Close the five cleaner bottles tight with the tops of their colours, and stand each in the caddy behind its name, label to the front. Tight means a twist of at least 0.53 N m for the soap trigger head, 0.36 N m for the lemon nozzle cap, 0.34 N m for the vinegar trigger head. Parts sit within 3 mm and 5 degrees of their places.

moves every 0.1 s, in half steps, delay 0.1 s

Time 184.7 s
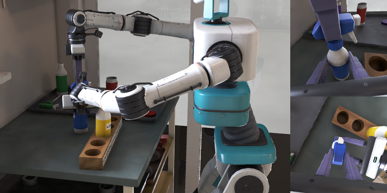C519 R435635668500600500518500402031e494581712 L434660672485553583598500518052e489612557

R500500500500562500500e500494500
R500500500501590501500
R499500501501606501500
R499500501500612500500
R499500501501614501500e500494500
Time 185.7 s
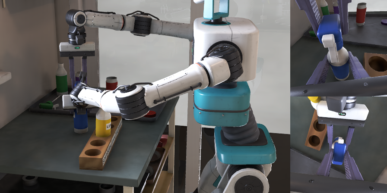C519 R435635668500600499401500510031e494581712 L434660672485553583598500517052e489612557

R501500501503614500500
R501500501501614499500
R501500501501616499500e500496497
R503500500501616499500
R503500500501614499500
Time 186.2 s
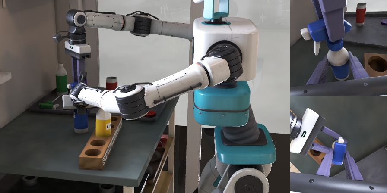C519 R434636668499600499464500593031e494581713 L434660672486553584599500517052e489612557

R503500500500614497500e499494493
R503500500500614497500
R503500500500614497500
R501500499500614497500
R501500499499614499500
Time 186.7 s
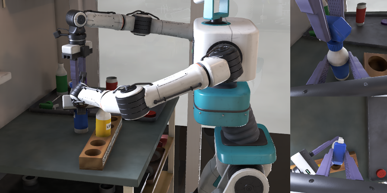C519 R434636668499600500567500575031e494581712 L434660672486553583598500517052e489612557

R504500499499614499500e500496503
R503500500499614499500
R501500499499612499500
R501500499499598499500
R501500499500578500500
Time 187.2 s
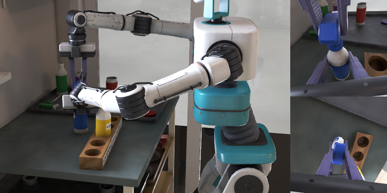C519 R435636668500600500598500479031e494581712 L434660672486553584599500516052e489612557

R499500499500548500500
R497500500
R497500500499510501500e503492506
hold
hold
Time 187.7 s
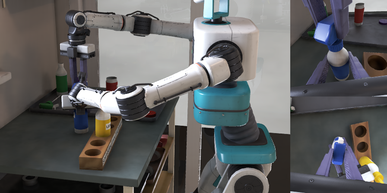C519 R435636668500600500589500454031e494580712 L434660672488553584599500515052e489612557

hold
L496500498500492500514
hold
hold
hold
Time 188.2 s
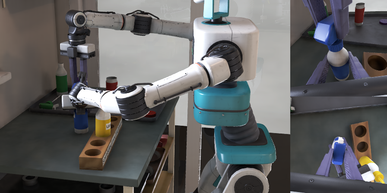C519 R435636668500600500588500453031e494580712 L434660672487553584599500516064e489612557

L497502500
hold
R501500501500494500500
R501498501500468500500
R500496500501438499500
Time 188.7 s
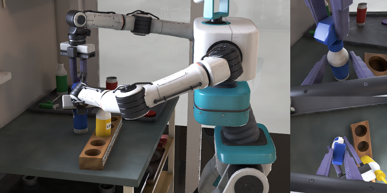C519 R435636668499600500592500461031e494581713 L434660672485553583598500518066e489611557

R501498499501412499500
R501500499500396500500
R500500500500388500500
R500500500500390500500e501494501
R500502500500404500500
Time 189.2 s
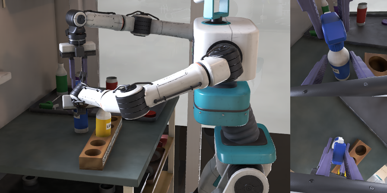C519 R435636668500600500585500553031e494581712 L434660672485553583598500518066e489611557

R500500500500424500500 L500500500500500500475
R500500500500458500500
hold
R500500500501498499500
hold
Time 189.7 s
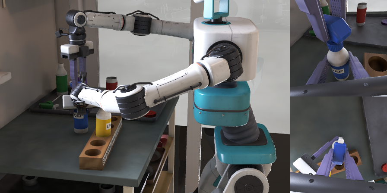C519 R434636668499600500560501580031e494581712 L434660672485553583598500518052e489612557

hold
R503500500500500497517
hold
hold
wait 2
R500500500500500500500
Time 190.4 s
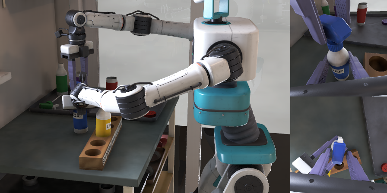C519 R435636668500600500560500580048e494581712 L433660672485553583598500518052e489611557

hold
hold
hold
R500488500
R500470500
R501444501
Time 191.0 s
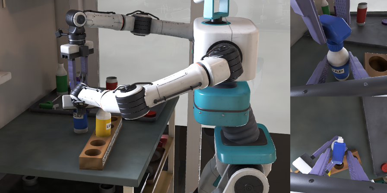C519 R435634668500600500560500580048e494579711 L434660672485553583598500518052e489611557

R500424500 L501496499
R501414499 L500482497
R501418499 L498464491497496497500
R500440500 L496454469486480488500e493414474
R501466501 L493450442475464482500e493370471
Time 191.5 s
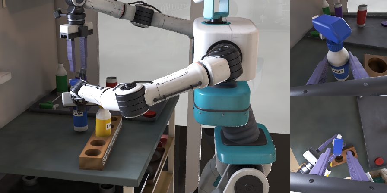C519 R435613668500600500560500580048e496569704 L433655670483555582598498522052e488602554

R501480501 L492450426473456479500e505366473
R500490500 L495458426475452482500e512380486
L498464426478448485500e517400492
L499464425479446486500
L504466412481438491500e520452487
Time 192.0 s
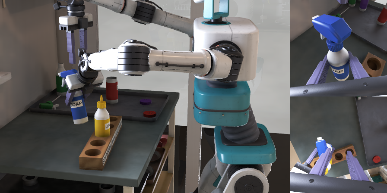C519 R435610668500600500560500580048e497567703 L432642650462575554577493563052e492572549

L509466400480428496500e519466485
L520470389483420505500e515474489
L536478380485414514500
L551494375492414524500
L563508377494418532500
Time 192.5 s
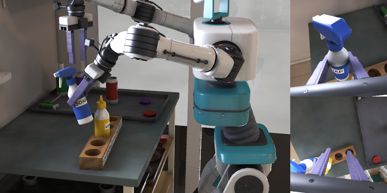C519 R435610668500600500560500580048e497567703 L438635621436577506516506599052e496565545

L564516387498428540500e480506529
L560522396501438543500e473514541
L540524425501458531500e475526531
L512522462499480514500e484524515
L498518486e493512507
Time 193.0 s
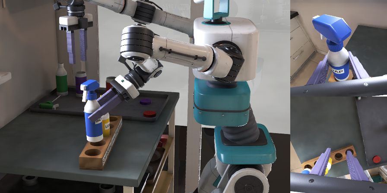C519 R435610668500600500560500580048e497567703 L451639595422553468462500592052e491569551

hold
L500504500500500500500
hold
hold
L500512500500494500500
